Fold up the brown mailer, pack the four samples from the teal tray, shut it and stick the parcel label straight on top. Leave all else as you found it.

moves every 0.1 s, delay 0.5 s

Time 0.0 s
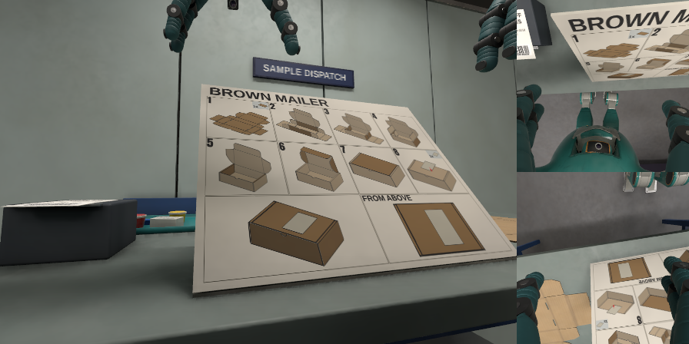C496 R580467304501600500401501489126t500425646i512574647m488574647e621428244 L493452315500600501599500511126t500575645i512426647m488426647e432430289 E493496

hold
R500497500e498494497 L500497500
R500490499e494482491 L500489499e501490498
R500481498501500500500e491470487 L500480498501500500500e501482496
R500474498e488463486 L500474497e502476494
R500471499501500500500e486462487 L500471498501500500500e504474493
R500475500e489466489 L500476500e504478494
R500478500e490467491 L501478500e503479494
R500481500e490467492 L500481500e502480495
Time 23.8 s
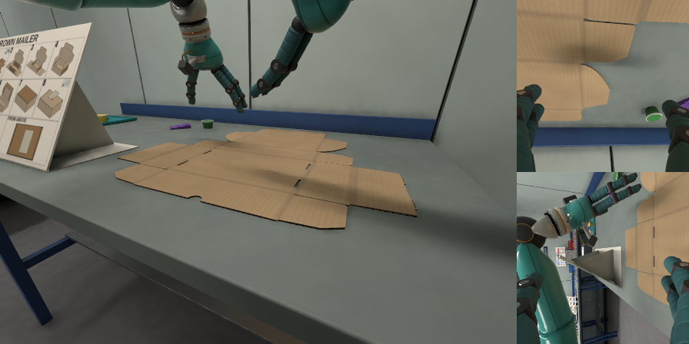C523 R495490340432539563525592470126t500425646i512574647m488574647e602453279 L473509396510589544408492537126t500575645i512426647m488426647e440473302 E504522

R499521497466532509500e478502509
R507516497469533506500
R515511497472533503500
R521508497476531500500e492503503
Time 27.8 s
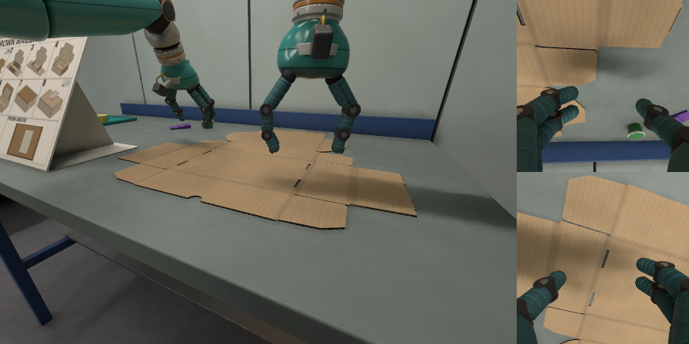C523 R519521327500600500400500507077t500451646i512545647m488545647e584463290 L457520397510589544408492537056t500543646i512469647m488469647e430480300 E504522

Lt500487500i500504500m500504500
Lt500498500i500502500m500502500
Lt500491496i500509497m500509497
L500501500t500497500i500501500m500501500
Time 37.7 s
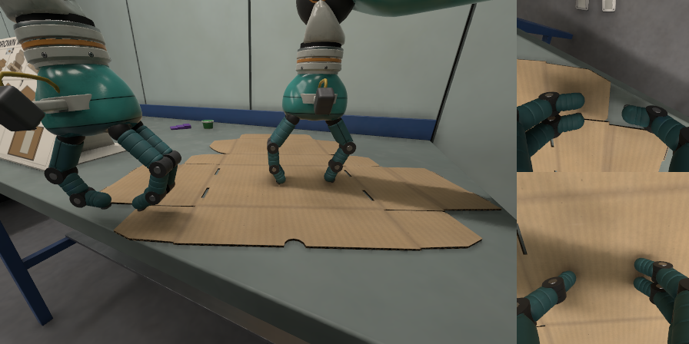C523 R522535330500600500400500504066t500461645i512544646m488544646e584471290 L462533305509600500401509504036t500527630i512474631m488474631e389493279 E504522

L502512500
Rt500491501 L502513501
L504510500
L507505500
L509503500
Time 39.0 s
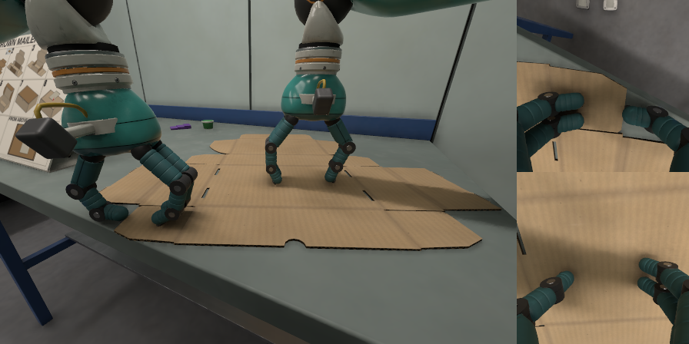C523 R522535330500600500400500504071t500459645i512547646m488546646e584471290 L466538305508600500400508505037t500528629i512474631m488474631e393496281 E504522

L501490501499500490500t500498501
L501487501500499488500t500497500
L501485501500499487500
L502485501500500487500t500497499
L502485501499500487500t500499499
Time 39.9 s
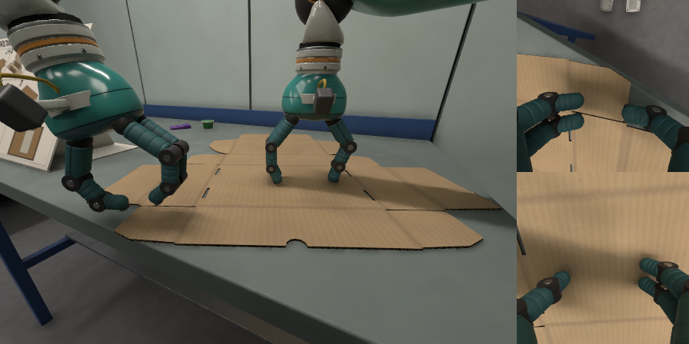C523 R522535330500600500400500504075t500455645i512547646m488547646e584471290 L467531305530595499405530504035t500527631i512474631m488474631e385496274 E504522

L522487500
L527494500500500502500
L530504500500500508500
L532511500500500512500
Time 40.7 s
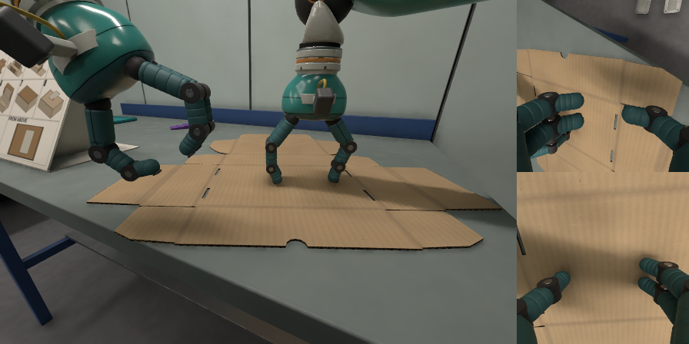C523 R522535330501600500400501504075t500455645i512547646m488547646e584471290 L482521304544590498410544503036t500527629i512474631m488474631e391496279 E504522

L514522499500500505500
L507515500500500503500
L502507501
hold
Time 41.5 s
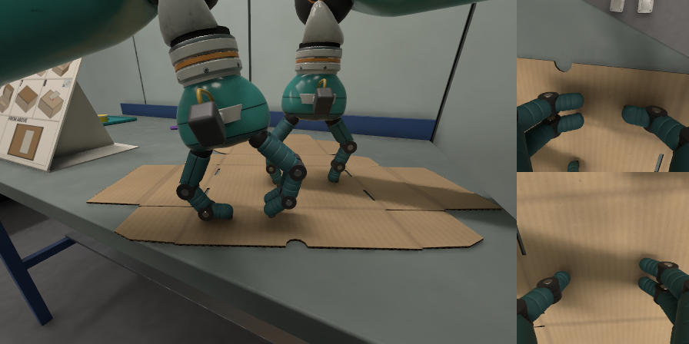C523 R522535330500600500400500504075t500455645i512547646m488547646e584471290 L498536303521598499402521504036t500527629i512474631m488474631e415499292 E504522

L481457505500501503500e488461507
L469471509500500503500e475465499
L456488514500500503500
L450500516499500503500
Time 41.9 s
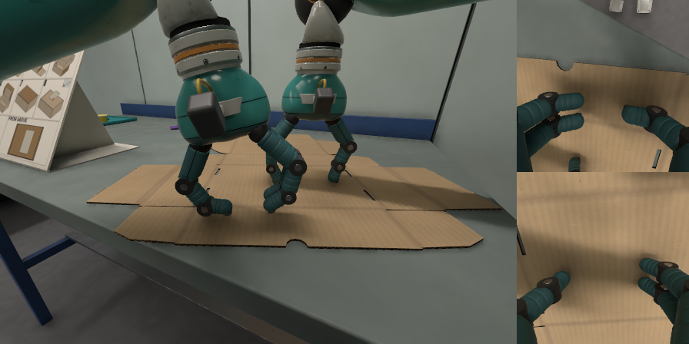C523 R522535330500600500400500504075t500455645i512547646m488547646e584471290 L497529303520598499402520504036t500527629i512474631m488474631e415495293 E504522

L447503516500500503500
L450505521500500503500
L456507528500500503500
L469511536500500503500
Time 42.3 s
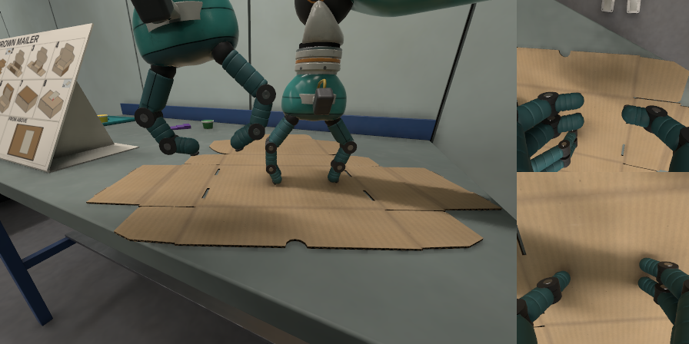C523 R522535330500600500400500504075t500455645i512547646m488547646e584471290 L484516307516599500401516504036t500527629i512474631m488474631e406483293 E504522

L486515543
L499517547
L506518548500500502500
L509517547
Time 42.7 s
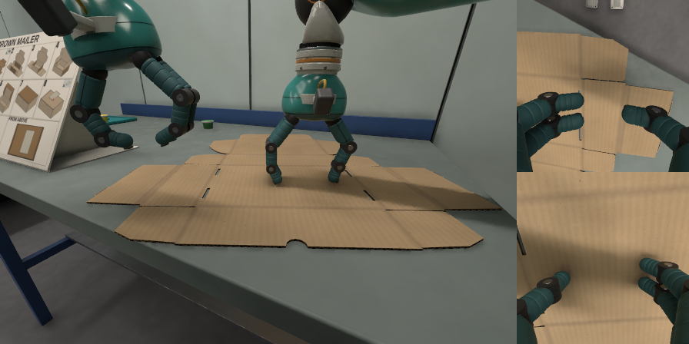C523 R522535330500600500400500504075t500455645i512547646m488547646e584471290 L463518316512599499401512504036t500527629i512474631m488474631e392481284 E504522

L510517546
L510518547
L509518547
L507514536501500501500
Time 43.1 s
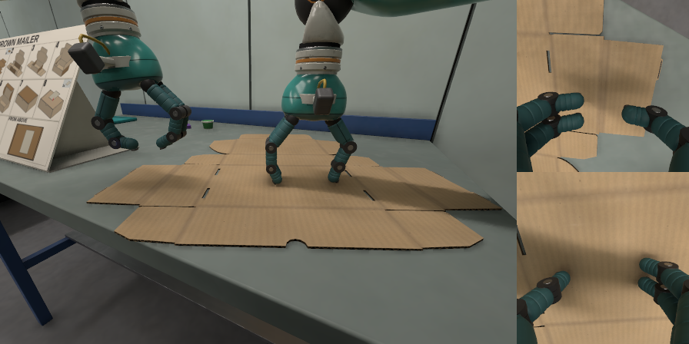C523 R522535330501600500400501504075t500455645i512547646m488547646e584471290 L460525336510599498401510504036t500527629i512474631m488474631e399483289 E504522

L505507517
hold
L501500501
hold
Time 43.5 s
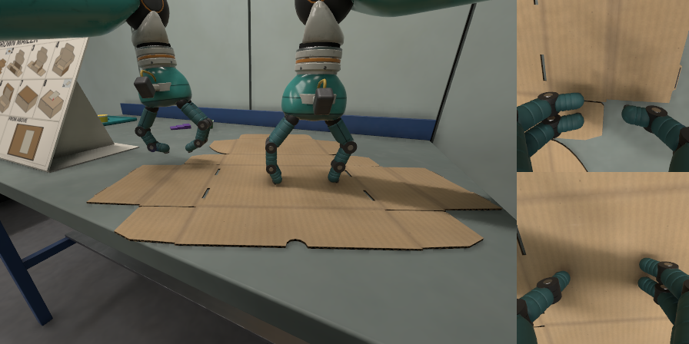C523 R522535330501600500400501504075t500455645i512547646m488547646e584471290 L463532355510600498401510504036t500527629i512474631m488474631e415484296 E504522

hold
hold
hold
L501501501
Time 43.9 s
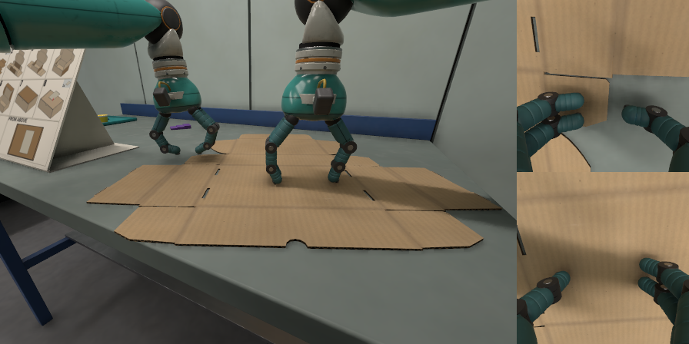C523 R522535330501600500400501504075t500455645i512547646m488547646e584471290 L464533360509600499400509504036t500527629i512474631m488474631e419483298 E504522

L502501501
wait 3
L502510500
L505518500
L507515500500499500500
L508505501
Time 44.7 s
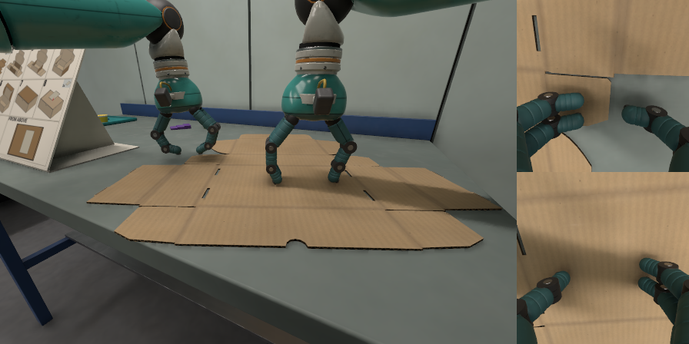C523 R522535330501600500400501504075t500455645i512547646m488547646e584471290 L464533360509600499400509504036t500527629i512474631m488474631e419483298 E504522

L509504500500500500500
L509504500
Lt500501502
Lt500500502
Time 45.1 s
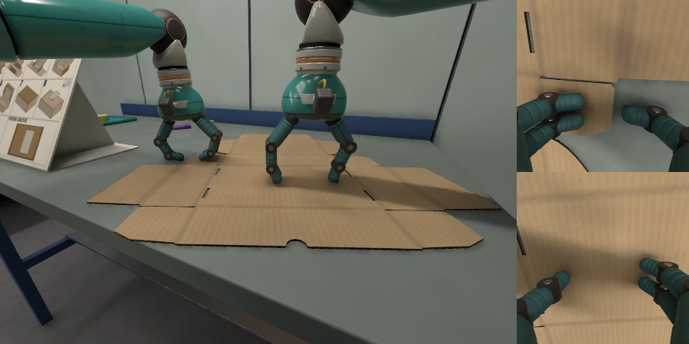C523 R522535330501600500400501504075t500455645i512547646m488547646e584471290 L466537360509600500400509504036t500527628i512474631m488474631e421485298 E504522

L503504500
Lt500499502
hold
L502499500499500495500
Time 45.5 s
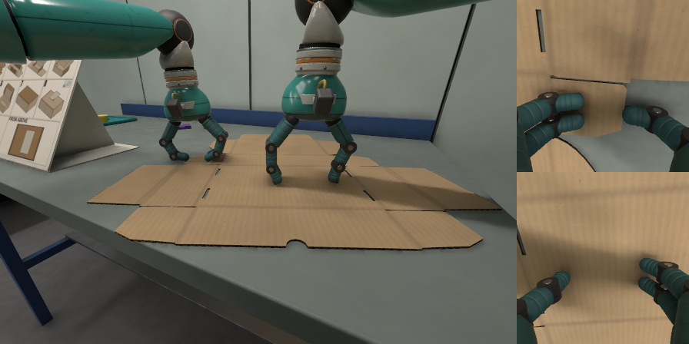C523 R522535330501600500400501504075t500455645i512547646m488547646e584471290 L468537360508600500400508503037t500528628i512474630m488474630e422486298 E504522

L502494500499500491500t500498502
L501490500500500489500
L501487501500500488500
L502486501500500487500t500496499
L503486501499500487500t500496498
L503486501499500487500e489499496
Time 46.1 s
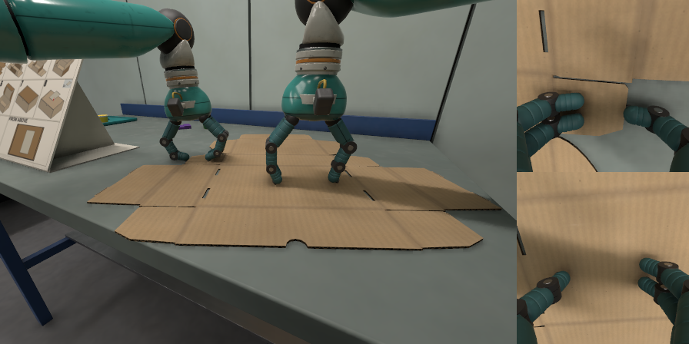C523 R522535330501600500400501504075t500455645i512547646m488547646e584471290 L469536360512599499401512503038t500529631i512474630m488474631e421486298 E504522

L503486501500500488500t500500499
L501492500500500493500t500501499
L501498501
L501501501t500501500
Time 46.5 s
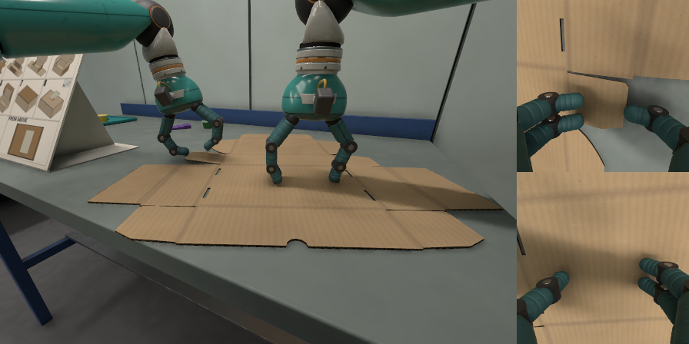C523 R522535330500600500400500505076t500454645i512547646m488547646e584471290 L470531360530596499405530504036t500527631i512474630m488474631e416487296 E504522

hold
hold
hold
hold
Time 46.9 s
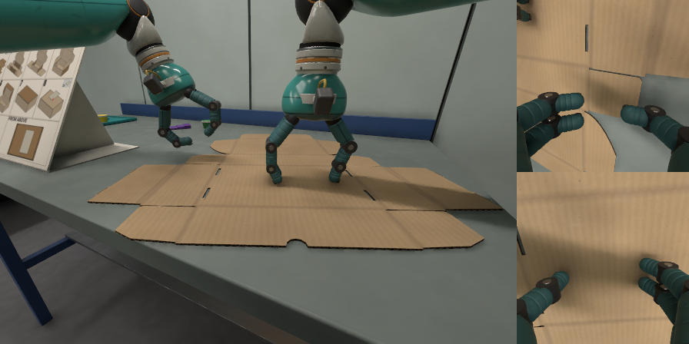C523 R522535330500600500400500505076t500454645i512547646m488547646e584471290 L471526360542591499409542504035t500526630i512474630m488474631e413486295 E504522

L499502500
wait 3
R502509500 L498505501499500506500
R502510500 L494510501498500512500
L493512501498501515500
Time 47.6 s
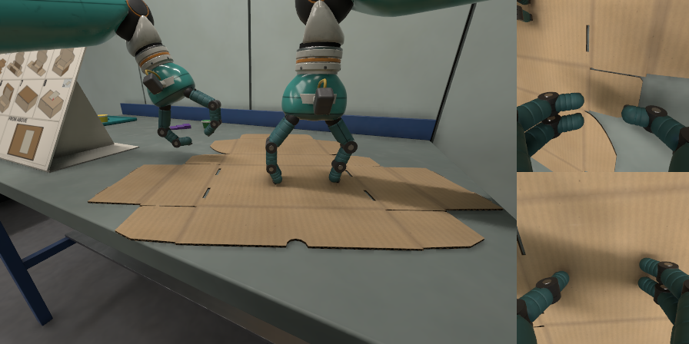C523 R522535330500600500400500505076t500454645i512547646m488547646e584471290 L471526359542591499409542504036t500527630i512474630m488474631e412487295 E504522

L493513502498501515500
L495514501498500514500
L497514501499500513500
L499515501500501510500
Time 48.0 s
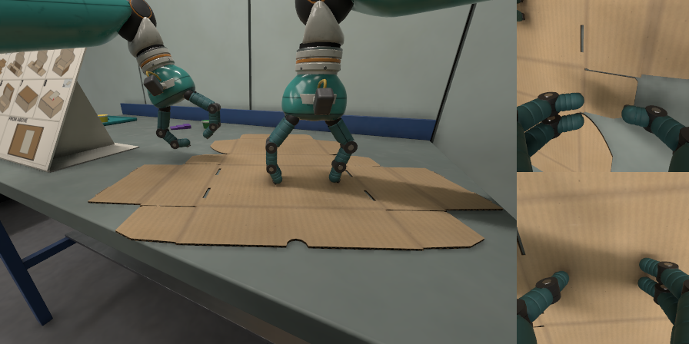C523 R522535330500600500400500505076t500454645i512547646m488547646e584471290 L469528359534594497406534503036t500527630i512474630m488474631e415485296 E504522

L502514501500501507500
L504509501
L507503501
L508503500
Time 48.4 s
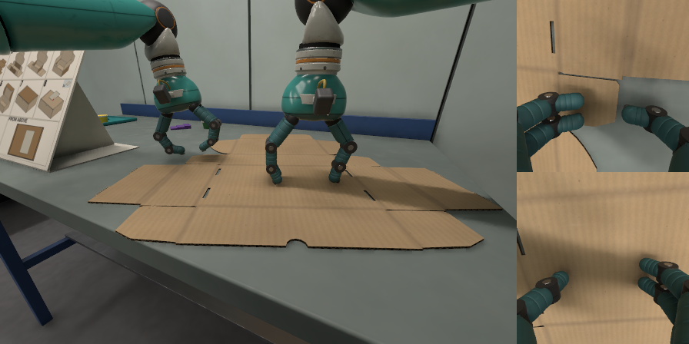C523 R522535330501600500400501505077t500454645i512547646m488547646e584471290 L466534360514599495401514503036t500527630i512474630m488474631e421484298 E504522

L508503500
hold
hold
Lm500499501
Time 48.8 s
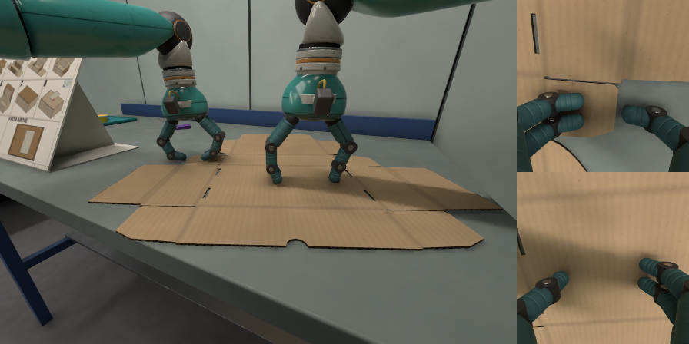C523 R522535330501600500400501505077t500454645i512547646m488547646e584471290 L467537360508600495400508504036t500527629i512474630m488474630e424484299 E504522

hold
L503502501
L502499501499500495500
L502495501499500491500m500498501
L501493501500499490500t500498500m500499500
L501492501500499490500t500497500m500500499
hold
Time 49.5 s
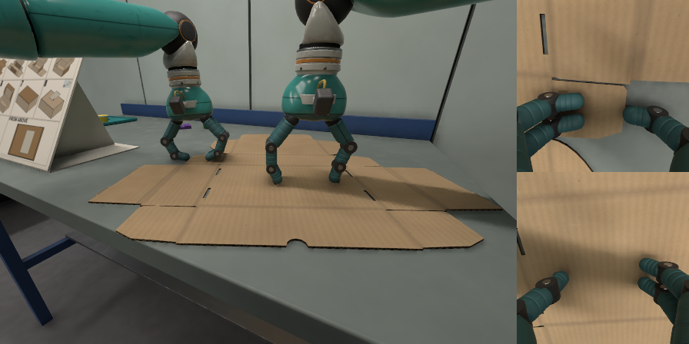C523 R522535330501600500400500505077t500454645i512547646m488547646e584471290 L469537360507600496400508504036t500528629i512474630m488475630e425484299 E504522

Lt500496499m500501500
hold
Lt500495498
L502500501500500499500
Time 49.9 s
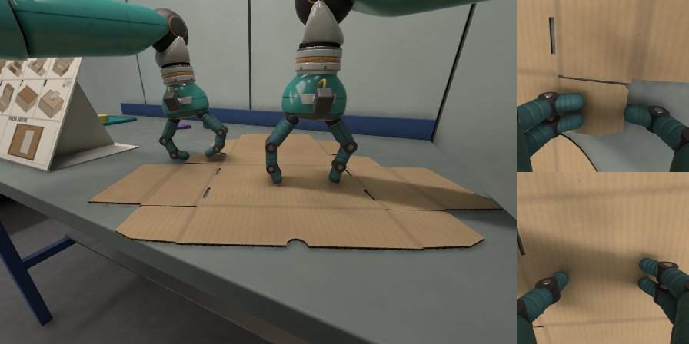C523 R522535330500600500400500505077t500454645i512547646m488547646e584471290 L469534360520598495402521503038t500529631i512474630m488473631e421485298 E504522

L502495501500500495500t500495498
L502491501500500491500t500495498
L503489501499500490500
L505488501499500489500t500495498
L507487501500499489500
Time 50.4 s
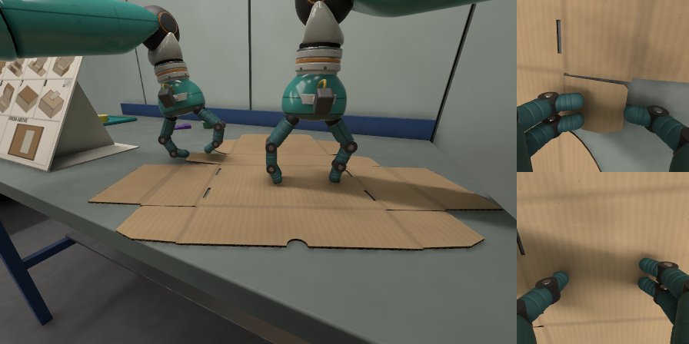C523 R522535330500600500400500505077t500453645i512547646m488547646e584471290 L469534360522597495403522503037t500529630i512474630m488474631e420485298 E504522

L508487501500499490500
L507487501499499492500t500502501
L509487501499500493500
L507492501t500503501
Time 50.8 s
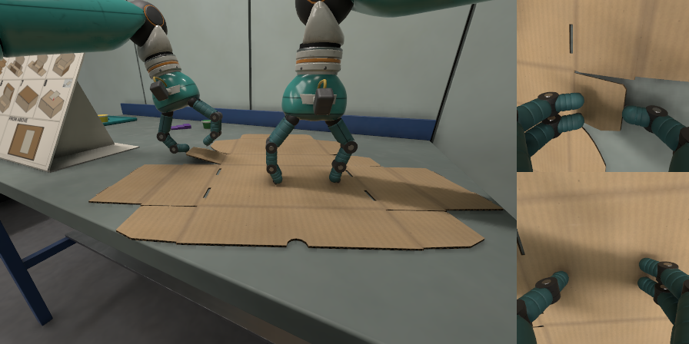C523 R522535330500600500400500505077t500453645i512547646m488547646e584471290 L470529360536593494407536502036t500527629i512474630m488474631e417486297 E504522

hold
Lt500501500
hold
L498503501500500501500
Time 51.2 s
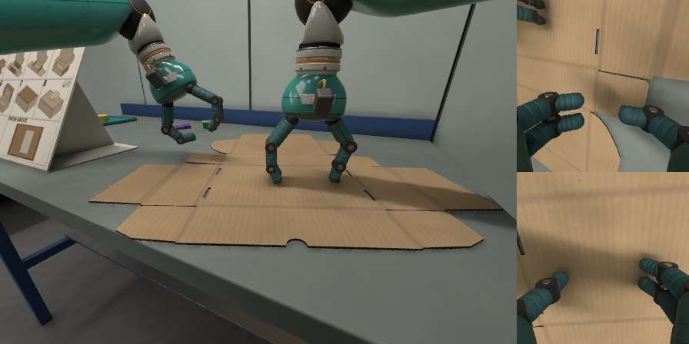C523 R522535330500600500400500505077t500453645i512547646m488547646e584471290 L474523359547588494412548501034t500525629i512474630m488474631e416486296 E504522

L489509501500500506500
L481517502500501512500
L482521502500501515500
L489524501501501516500
L495525501501501517500
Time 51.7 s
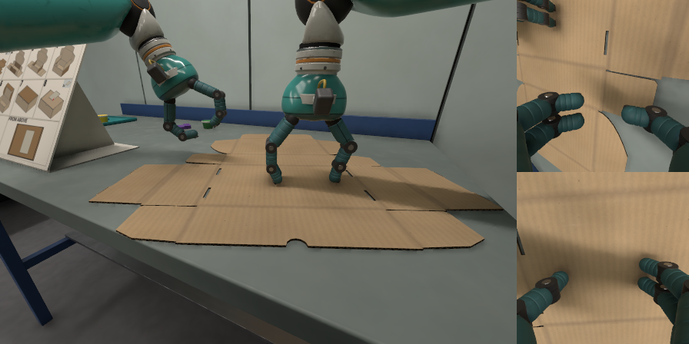C523 R522535330500600500400500505077t500453645i512547646m488547646e584471290 L474522360548588494412548501035t500527629i512474630m488474631e416486296 E504522

L499523501500501516500e515497505
L504514501500501510500
L506506500
L507502500500500501500
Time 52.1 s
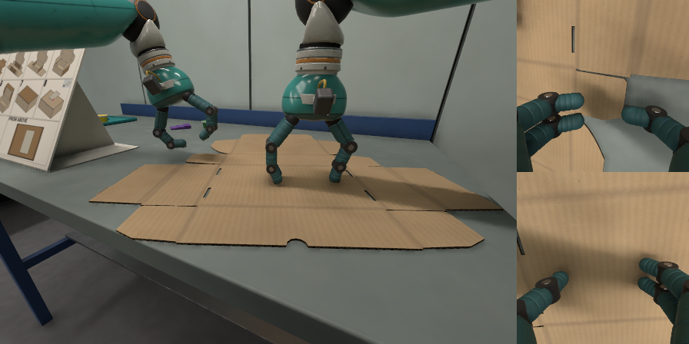C523 R522535330500600500400500505077t500453645i512547646m488547646e584471290 L467530360529596495404529503035t500527629i512474630m488474631e417485297 E504522

L508501500
L506497501500500496500t500501501
L503492502500499492500
L502489502500499490500
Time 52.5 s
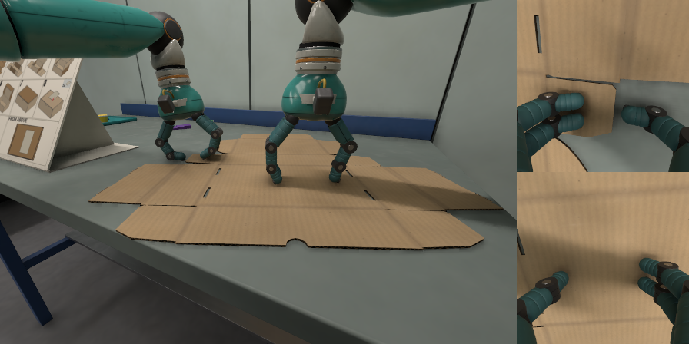C523 R522535330501600500400501505077t500453645i512547646m488547646e584471290 L467537360514599495401514504035t500527629i512474630m488474631e422485298 E504522

L502489501499500490500t500499500
L502489501499500489500
L503488501500499489500t500498499
L505486501500499489500
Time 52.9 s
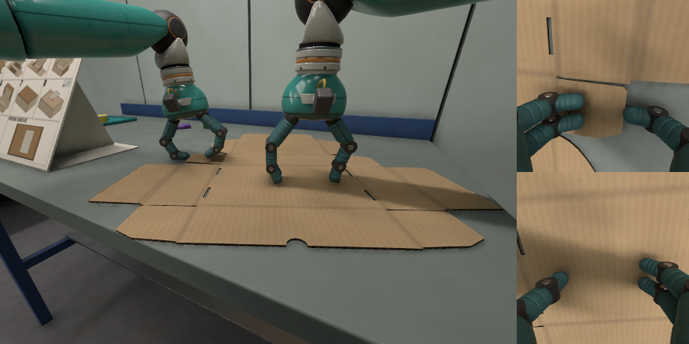C523 R522535330501600500400501505077t500453645i512547646m488547646e584471290 L469535360519598495402519503037t500528630i512474630m488474631e421485298 E504522

L507485501499500489500t500497499
L509486501499500491500
L510487501499499493500
L508492501500500495500
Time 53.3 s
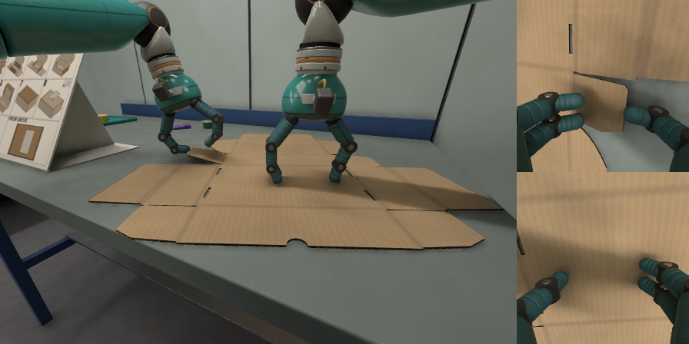C523 R522535330501600500400501505077t500453645i512547646m488547646e584471290 L470529360534594495406534502037t500529630i512474630m488474631e417486297 E504522

L503499501500500498500t500498500
hold
hold
L512496501
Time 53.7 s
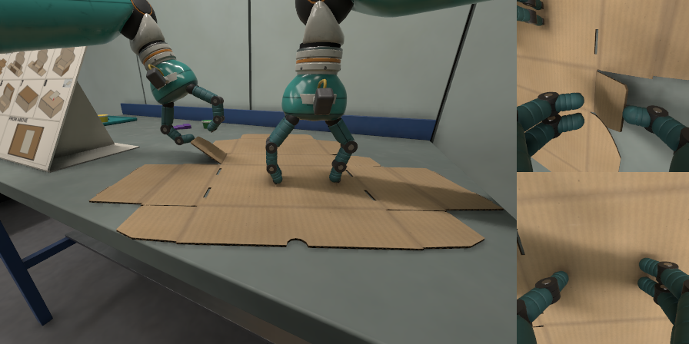C523 R522535330500600500400500505077t500453645i512547646m488547646e584471290 L474522360547588494412547501036t500527629i512474630m488474631e416486297 E504522

L523492501
L530498500500501504500t500500501
L532507500500501509500
L534514499500501513500t500501500
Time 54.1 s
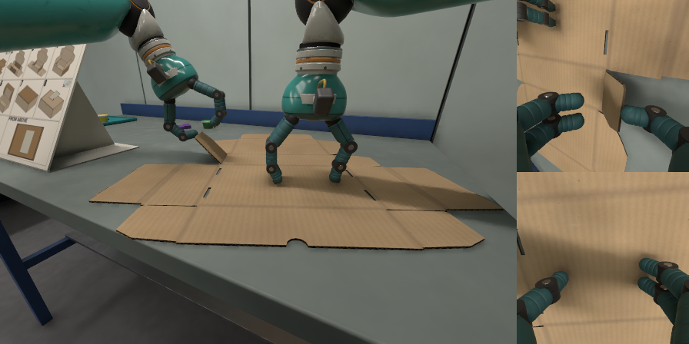C523 R522535330500600500400500505077t500453645i512547646m488547646e584471290 L474522360548587494413549501035t500526629i512474630m488474631e416486296 E504522

L534518499500500515500
L532522499501500513500
L527525499501501510500
L518525500500501507500
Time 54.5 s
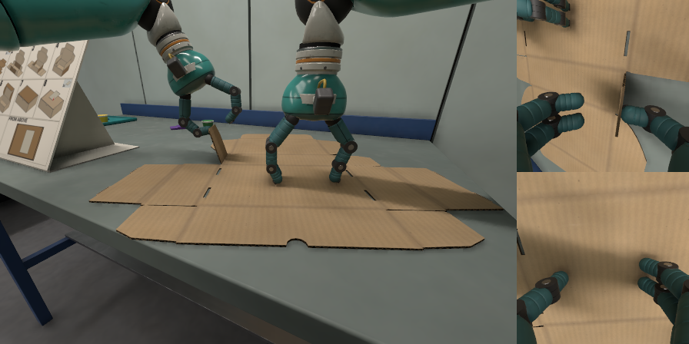C523 R522535330501600500400500505077t500453645i512547646m488547646e584471290 L485521359543590494410543502035t500526630i512474630m488474631e425484299 E504522

L511521501500500505500
L505512501
L502507500
Lt500501502
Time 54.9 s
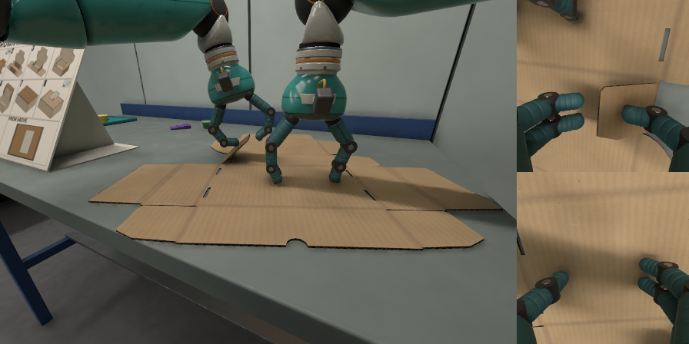C523 R522535330501600500400501505077t500453645i512547646m488547646e584471290 L499531358524597494403524503036t500527629i512474630m488474631e441483301 E504522

L501502501t500501503
L500483501500500501500e497488502
L496462501500500502500t500501503
L486454500500501502500
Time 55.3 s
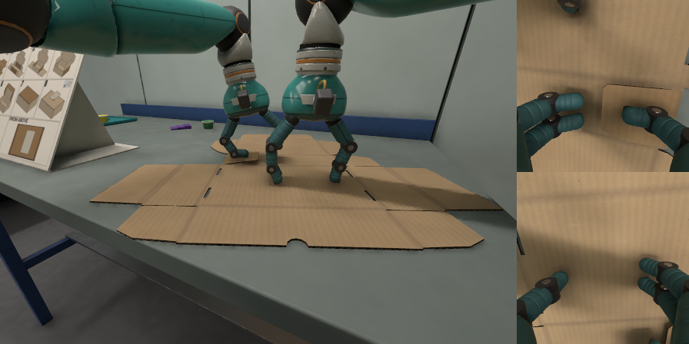C523 R522535330501600500400500505077t500453645i512547646m488547646e584471290 L500534359520598495402520503035t500527628i512474630m488474631e446483301 E504522

L474462497499501502500t500500499
L461479494500500502500
L452495491500500503500
L446503489499500503500
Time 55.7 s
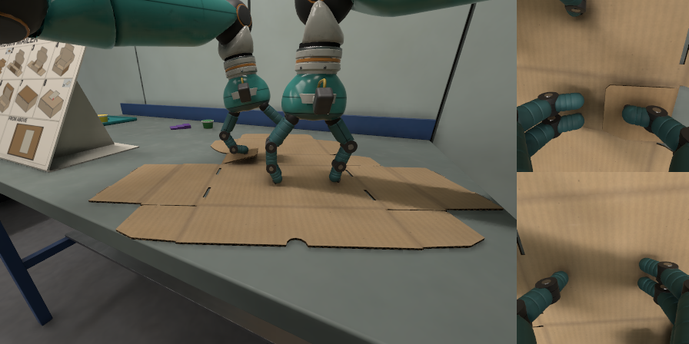C523 R522535330500600500400500505077t500453645i512547646m488547646e584471290 L500526359518598495402518503036t500528630i512474630m488474631e445478302 E504522

L448503488499500502500e452503489
L451506482500500503500
L458508473
L475512463499500502500
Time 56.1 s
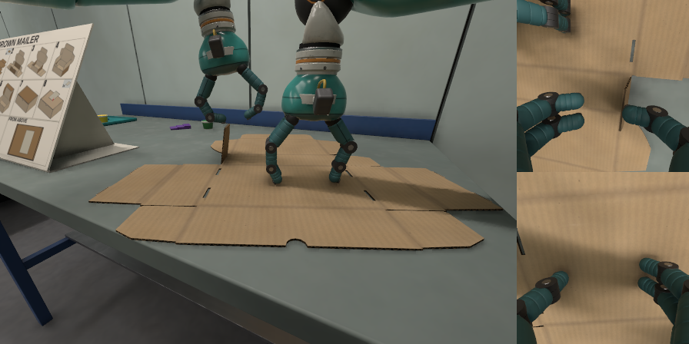C523 R522535330501600500400501505077t500453645i512547646m488547646e584471290 L481516355514599496401514504036t500528630i512474630m488474631e430476301 E504522

L490515457
L500516455
L504516454
L505516454
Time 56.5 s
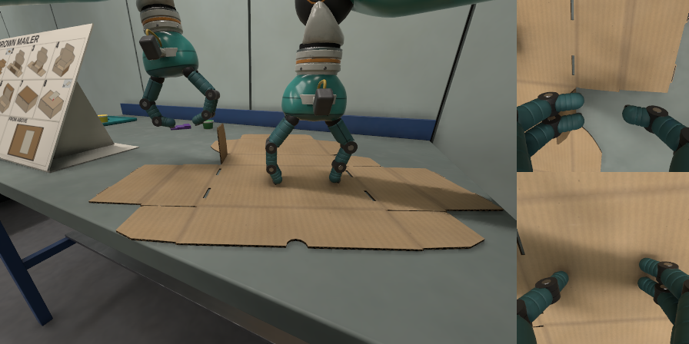C523 R522535330500600500400500505077t500453645i512547646m488547646e584471290 L463518347511599496401511504036t500528629i512474630m488474631e408478295 E504522

L505516455499500501500
L505516455
L505516458e488506489
L503510474
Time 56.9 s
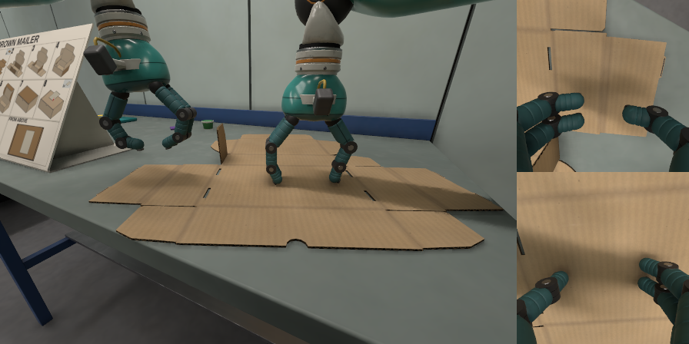C523 R522535330501600500400500505077t500453645i512547646m488547646e584471290 L461525327510599496401510504036t500528629i512474630m488474631e396484287 E504522

hold
L501500501
hold
hold
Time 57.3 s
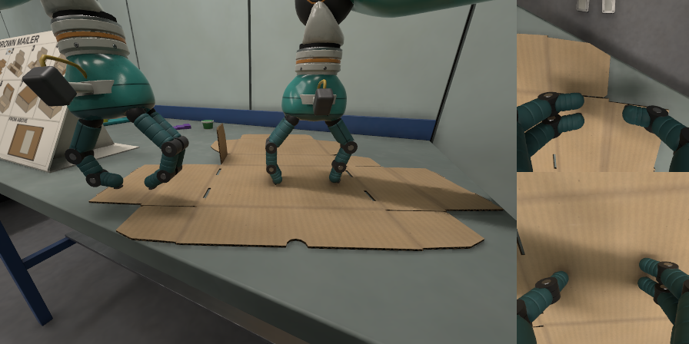C523 R522535330501600500400501505077t500453645i512547646m488547646e584471290 L462532307508600496400509504036t500528629i512474630m488474631e390487282 E504522

hold
hold
L501500502
hold
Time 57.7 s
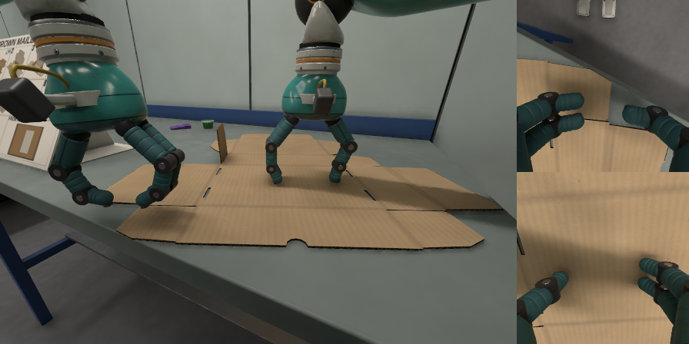C523 R522535330501600500400500505077t500453645i512547646m488547646e584471290 L463533305509600495400509504036t500528629i512474630m488474631e389487281 E504522

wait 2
L501506501
L502511500
L503513500
L504512500500500501500
L505508500
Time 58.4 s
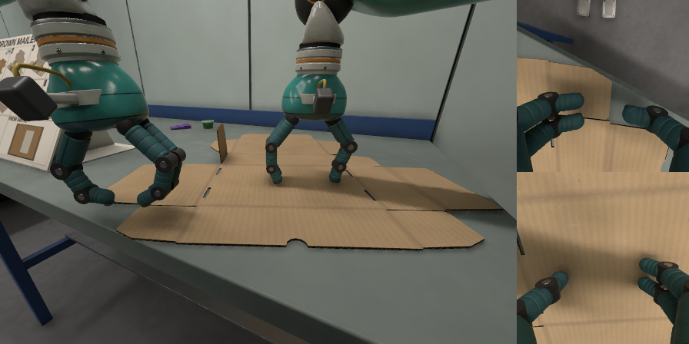C523 R522535330501600500400501505077t500453645i512547646m488547646e584471290 L463532305509600495400509504036t500528629i512474630m488474631e389487281 E504522

L507503501
L508501501
L507500501
L504500501
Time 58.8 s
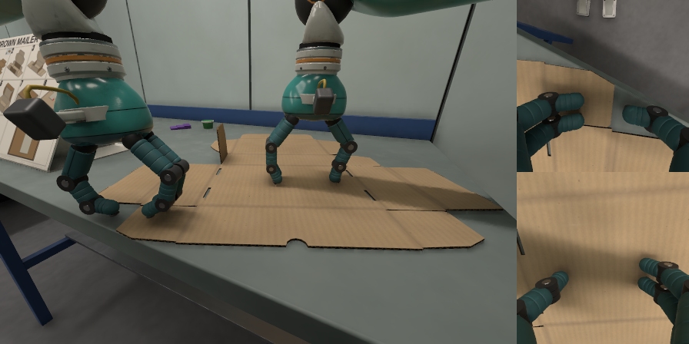C523 R522535330501600500400500505077t500453645i512547646m488547646e584471290 L464537305508600495400508504036t500528629i512474630m488474631e390490281 E504522

Lt500499500
L502498501t500498500
L502495501
L502493501t500497499
